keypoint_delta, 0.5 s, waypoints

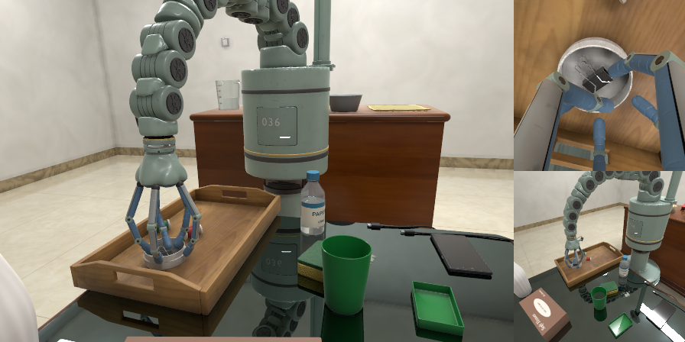R -195 323 604, -3 100 -6, 58 -3 -82, 59, tips 0 16 178, 26 -8 192, 27 37 192, -27 37 192, -26 -8 192. Camera 365, -1 27 96, 100 3 0

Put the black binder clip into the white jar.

R500461500497499503502499496t500499501i500500499m500500500r500500500l500500500
